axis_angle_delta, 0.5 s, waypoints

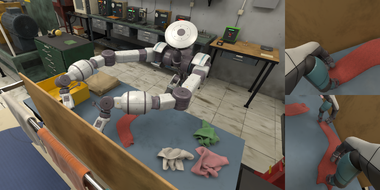R 986 -353 36, 3 3 -100, 54 84 4, 43, tips 21 27 153, 30 90 154, 6 90 154. L 1011 -51 32, 2 1 -100, -94 -33 -2, 37, tips 21 -29 153, 30 -87 154, 6 -87 154. Base. Camera 1312 462 825, -65 -45 -61, -60 80 5

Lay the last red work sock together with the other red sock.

right position: 0.0 0.0 -1.3; rotation: -0.76 -0.63 0.14 0.1; gripper: 4.3; thumb: 0.0 0.0 0.0; index: 0.0 0.0 0.0; middle: 0.0 0.0 0.0
left position: 0.0 0.0 -1.3; rotation: 0.21 -0.96 -0.18 0.1; gripper: 3.8; thumb: 0.0 0.0 0.0; index: 0.0 0.0 0.0; middle: 0.0 0.1 0.0
base: 0.0 0.0 0.0
